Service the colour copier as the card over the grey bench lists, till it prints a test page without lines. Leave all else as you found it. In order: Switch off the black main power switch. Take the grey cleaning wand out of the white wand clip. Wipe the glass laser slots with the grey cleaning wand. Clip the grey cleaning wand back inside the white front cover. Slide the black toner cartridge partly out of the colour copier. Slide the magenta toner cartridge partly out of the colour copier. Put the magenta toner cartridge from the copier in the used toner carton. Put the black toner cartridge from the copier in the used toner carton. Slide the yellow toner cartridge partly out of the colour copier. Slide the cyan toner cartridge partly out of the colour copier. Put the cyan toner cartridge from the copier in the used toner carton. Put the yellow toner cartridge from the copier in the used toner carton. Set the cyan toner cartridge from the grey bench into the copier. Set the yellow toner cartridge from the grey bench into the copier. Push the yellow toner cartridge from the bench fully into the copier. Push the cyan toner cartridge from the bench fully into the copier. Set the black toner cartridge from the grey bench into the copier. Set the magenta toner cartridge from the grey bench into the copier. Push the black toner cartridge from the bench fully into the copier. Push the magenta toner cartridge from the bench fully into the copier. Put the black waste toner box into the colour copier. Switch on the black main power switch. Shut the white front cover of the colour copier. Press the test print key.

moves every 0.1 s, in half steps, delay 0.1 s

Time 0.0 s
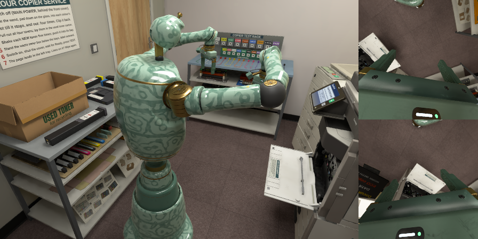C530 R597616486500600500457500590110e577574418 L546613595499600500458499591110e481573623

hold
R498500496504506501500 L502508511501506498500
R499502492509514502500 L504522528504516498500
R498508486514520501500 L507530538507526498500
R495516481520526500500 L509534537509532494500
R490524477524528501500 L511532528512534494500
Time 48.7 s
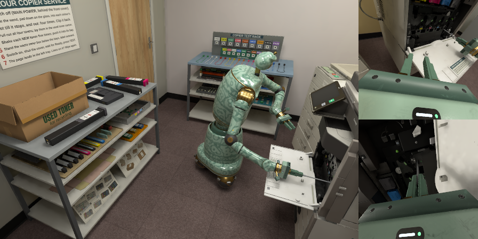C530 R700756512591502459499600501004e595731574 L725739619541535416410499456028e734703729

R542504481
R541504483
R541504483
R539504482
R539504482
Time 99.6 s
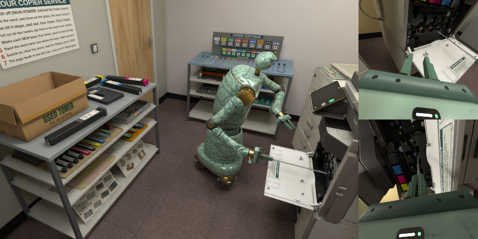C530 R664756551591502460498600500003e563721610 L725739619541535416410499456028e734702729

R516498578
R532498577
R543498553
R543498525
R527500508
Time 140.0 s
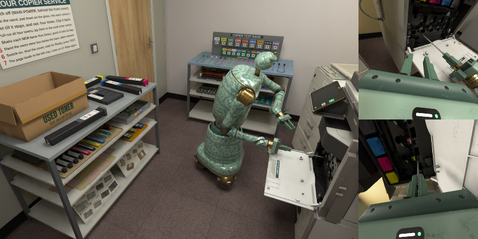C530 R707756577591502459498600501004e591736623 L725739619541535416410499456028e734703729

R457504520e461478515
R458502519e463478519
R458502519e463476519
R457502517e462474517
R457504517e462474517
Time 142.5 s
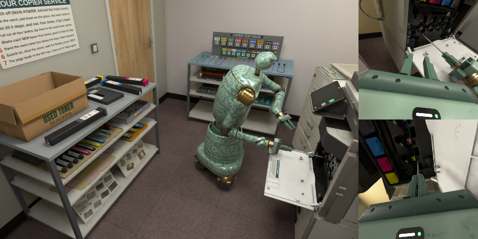C530 R710756575591502459498600501004e594738621 L725739619541535416410499456028e734702729

R539502482
R539504482
R541504483
R539502485
R541502483
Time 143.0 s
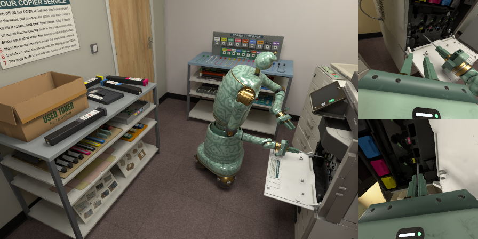C530 R721756570591502459498600501004e605741618 L725739619541535416410499456028e734702729

R539504482
R539504482
R539504482
R542502481
R541502483
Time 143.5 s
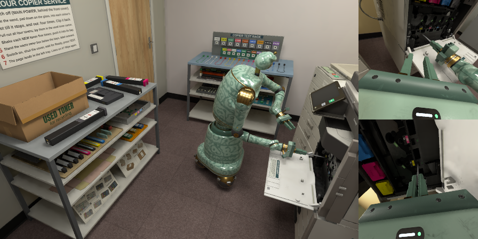C530 R732756565591502459498600501004e616742615 L725739619541535416410499456028e734702729

R541502483
R539502482
R539502482
R541504483
R541504483
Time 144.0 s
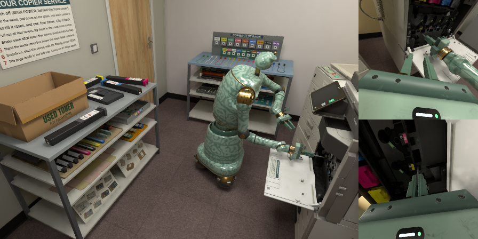C530 R743756560591502459498600501004e627742609 L725739619541535416410499456028e734702729

R539504482
R539502482
R541502483
R538502483
R523504490
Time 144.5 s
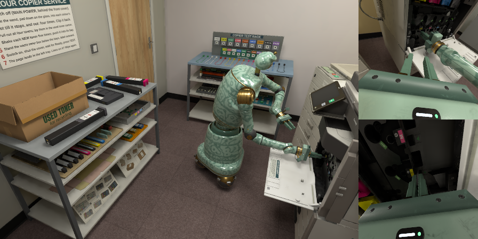C530 R754756555591502459498600501004e639739604 L725739619541535416410499456028e734702729

hold
hold
hold
R485502506
R465502516
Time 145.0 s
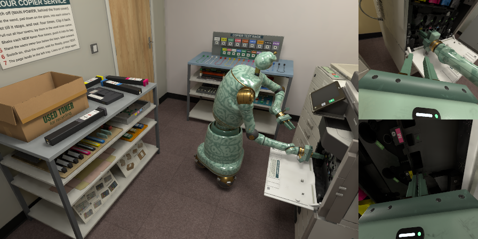C530 R756756555591502459498600501004e641739602 L725739619541535416410499456028e734702729

R454504521
R455504519
R457504517
R457504517
R459504517502500507500
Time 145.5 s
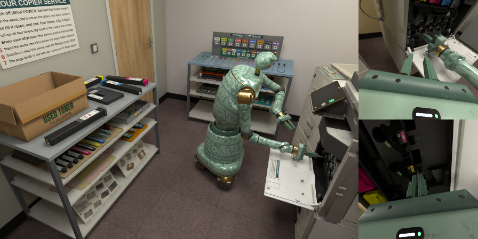C530 R746756559591502459498600501004e630741608 L726739619541535416410499456028e734702729

R458504519
R457504517
R457504517
R458504519
R458504519
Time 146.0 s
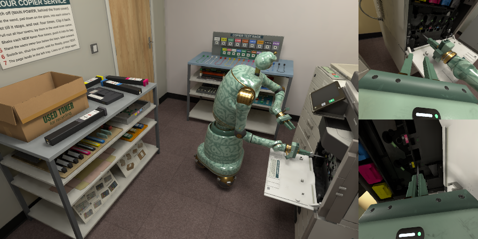C530 R735756564591502459498600501004e619742613 L725739619541535416410499456028e734702729

R457504520
R457504517
R457502517
R458502519
R458504519
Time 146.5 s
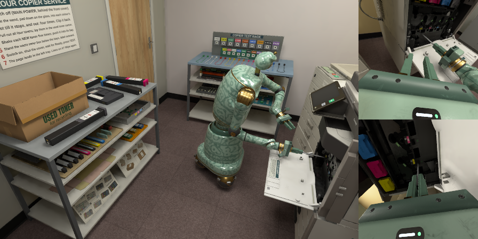C530 R724756569591502459498600501004e609741618 L725739619541535416410499456028e734702729

R457504517
R457504517
R457504520
R457504520e458486516
R458502519
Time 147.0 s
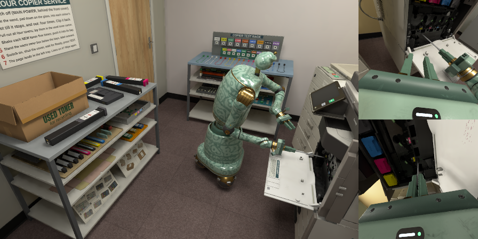C530 R713756574591502459498600501004e598739622 L725739619541535416410499456028e734702729

R458502519
R458504519
R457504517
R457504517
R458502519
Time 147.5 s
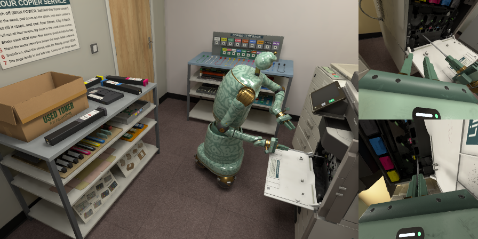C530 R702756579591502459498600501004e586735622 L725739619541535416410499456028e734702729

R457502520
R457502520
R458504519
R457504517
R459502517502500504500
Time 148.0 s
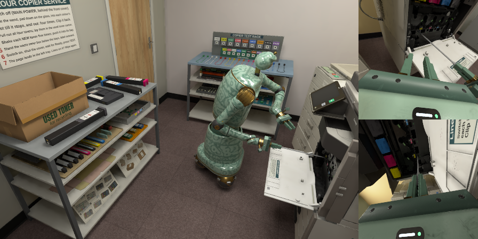C530 R692756584591502459498600501004e576729624 L725739619541535416410499456028e734702729

R474502511
hold
hold
R499502502
R502502501
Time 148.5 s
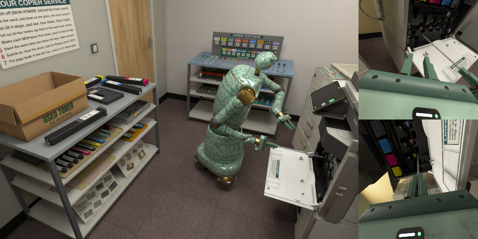C530 R686756586591502459498600501003e572726624 L725739619541535416410499456028e734702729

R516502492502500507500
R532502484
R541504483
R541504483
R539502482
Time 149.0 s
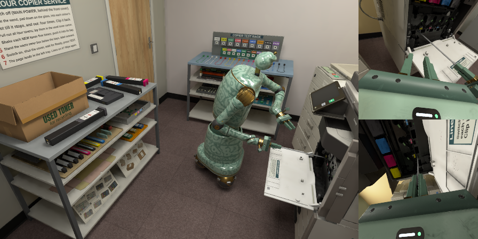C530 R693756583591502459498600501004e577729624 L725739619541535416410499456028e734702729

R539502482
R541504483
R541504483
R539502482
R539502482
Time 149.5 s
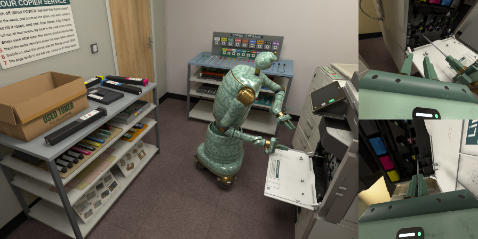C530 R704756578591502459498600501004e588735623 L725739619541535416410499456028e734702729

R541502483
R541504483
R539504482
R539504482
R541502483
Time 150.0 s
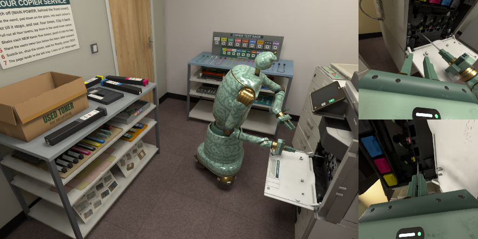C530 R715756573591502459498600501004e598739620 L725739619541535416410499456028e734702729

R541502483
R539502482
R539504482
R541502483
R541502483
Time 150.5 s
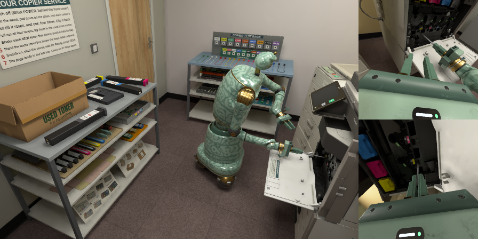C530 R726756568591502459498600501004e609741617 L725739619541535416410499456028e734702729

R541502483
R539504482
R540504480
R539504482
R541502483
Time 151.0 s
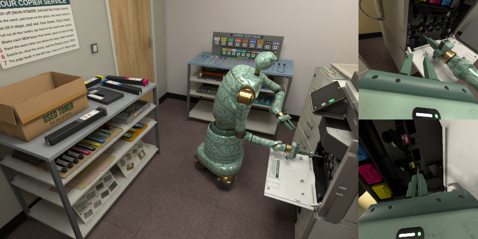C530 R738756563591502459498600501004e621742612 L725739619541535416410499456028e734702729

R541502483
R541502483
R539504482
R539502482
R541502483
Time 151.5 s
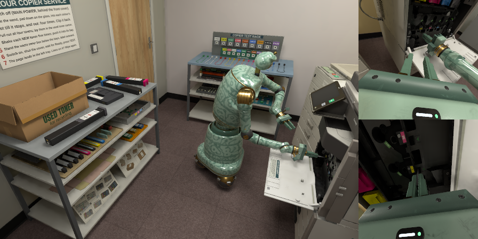C530 R749756558591502459498600501004e632741607 L725739619541535416410499456028e734702729

R541504483
R538504483
R523502490
R508502496
hold
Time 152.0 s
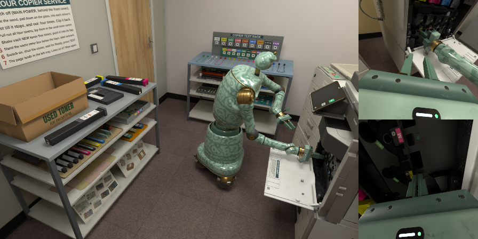C530 R756756555591502459498600501004e641739602 L725739619541535416410499456028e734702729

hold
R485502506
R465502516
R454504521
R455502519
R458504519
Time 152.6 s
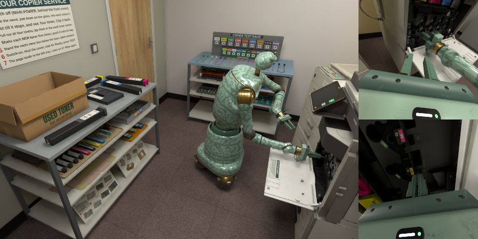C530 R751756557591502459498600501004e635740606 L725739619541535416410499456028e734702729

R457504517
R457504517
R459504517
R458504519
R455504519
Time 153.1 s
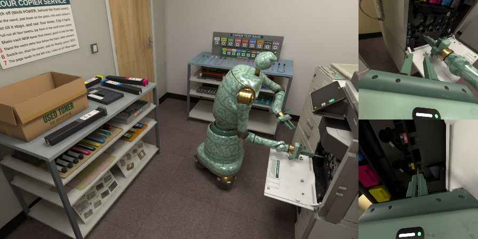C530 R740756562591502459498600501004e624742611 L725739619541535416410499456028e734702729

R458504519
R458502519
R458502519
R457504517
R457504517
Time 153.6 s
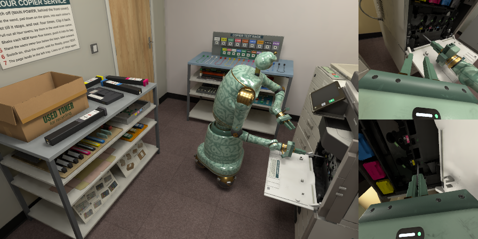C530 R729756567591502459498600501004e613742616 L725739619541535416410499456028e734702729

R458502519
R458502519
R457504517
R457504517
R458502519
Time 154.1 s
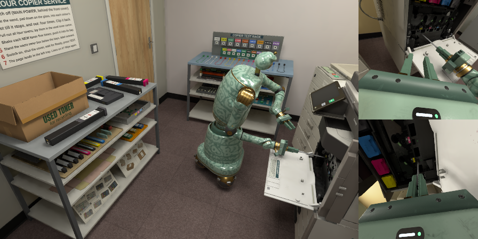C530 R718756572591502459498600501004e602740620 L725739619541535416410499456028e734702729

R458502519
R458502519
R458502519
R458504519
R455504519
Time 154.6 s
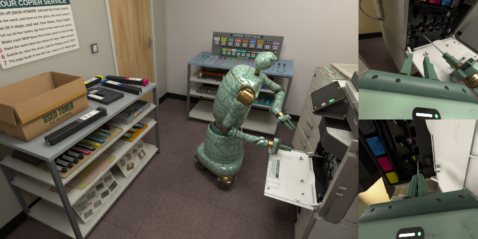C530 R707756577591502459498600501004e592736624 L725739619541535416410499456028e734702729

R457502517
R458502519
R458502519e460478510
R457502520
R458502519
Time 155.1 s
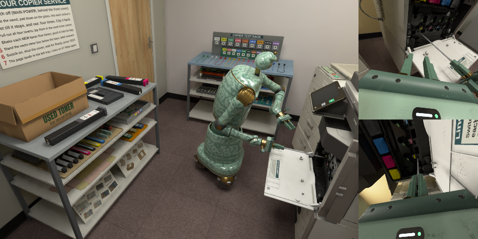C530 R696756582591502459498600501004e581731625 L725739619541535416410499456028e734703729

R458502519
R459502517
R473502512502500504500
hold
R497502500
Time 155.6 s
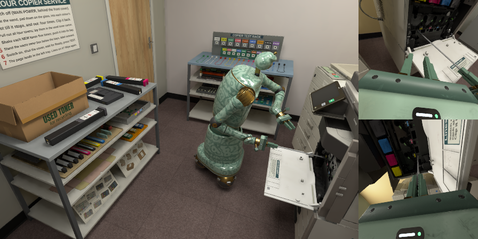C530 R686756586591502459498600500003e573726626 L725739619541535416410499456028e734703729

hold
R501502498
R518502493502500507500
R534502485
R542504481
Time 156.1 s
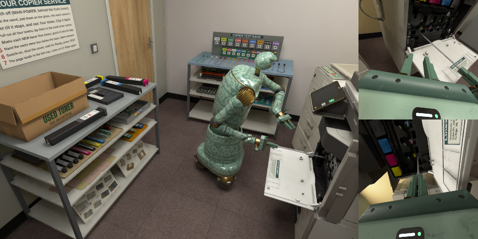C530 R688756585591502459498600501004e574727626 L725739619541535416410499456028e734703729

R542504481
R538502483
R539502482
R541504483
R541504483
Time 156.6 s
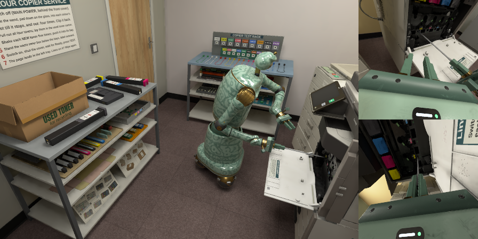C530 R699756580591502460498600501004e584733625 L725739619541535416410499456028e734703729

R539502482
R539502482
R541502483
R541504483
R539504482
